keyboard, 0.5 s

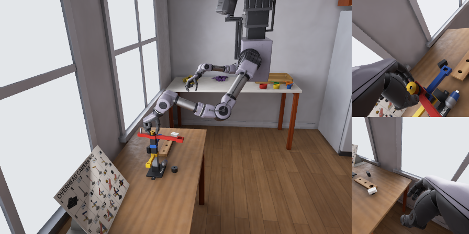R 114 598 2069, -1 88 -47, -100 0 2, 48, tips 15 16 124, 23 78 126, 5 79 125, -11 40 66, -27 38 59. L -163 615 1292, 1 100 0, 89 -1 -46, 32, tips 16 -23 124, 23 -70 126, 5 -70 125, -12 -41 57, -27 -39 53. Base. Camera 897, -2 38 92, 100 5 0

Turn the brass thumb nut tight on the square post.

L> s1 q59 z5 thumb -1 -1 0 index 0 1 0 ring 0 1 5 little 0 1 4
